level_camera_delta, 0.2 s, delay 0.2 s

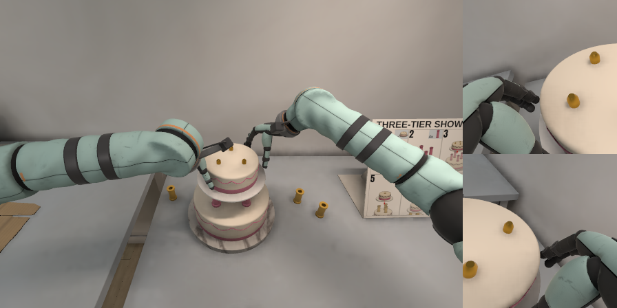R 63 360 446, -29 94 -18, -45 3 89, 79, tips 10 -7 104, 17 87 105, 3 83 105. L -67 362 378, 32 94 14, 46 -2 -89, 81, tips 10 9 104, 17 -89 104, 4 -86 106. Base. Head 0 25. Camera 565, 0 63 78, 100 0 0

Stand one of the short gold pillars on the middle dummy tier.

R501480500500500500501t503498500i501501500m500505500 L499481500500500500500t502500500i501502500m500498500 B500500500
